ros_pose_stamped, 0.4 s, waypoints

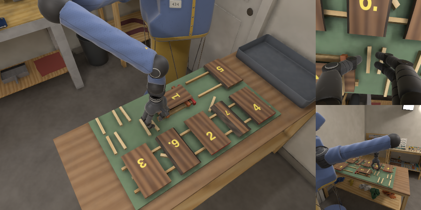R 711 -239 75, 0 0 -100, 44 -90 0, 35, tips 0 -29 176, 15 28 178, -15 28 178. Base. Camera 1326 -326 1032, -59 9 -80, 14 99 1
pose: {position: {x: 0.7111, y: -0.2391, z: 0.0748}, orientation: {x: 0.974, y: 0.228, z: 0.000, w: 0.002}}
gripper: {position: 0.0349}
thumb: {thumb_x: 0.0000, thumb_y: -0.0292, thumb_z: 0.1760}
index: {index_x: 0.0152, index_y: 0.0282, index_z: 0.1776}
middle: {middle_x: -0.0152, middle_y: 0.0282, middle_z: 0.1777}
base: {forward: 0.0000, left: 0.0000, turn_left: 0.000}

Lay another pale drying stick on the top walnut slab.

pose: {position: {x: 0.7107, y: -0.2377, z: 0.0377}, orientation: {x: 0.974, y: 0.228, z: 0.000, w: 0.003}}
gripper: {position: 0.0232}
thumb: {thumb_x: 0.0000, thumb_y: -0.0233, thumb_z: 0.1766}
index: {index_x: 0.0152, index_y: 0.0216, index_z: 0.1780}
middle: {middle_x: -0.0152, middle_y: 0.0215, middle_z: 0.1782}
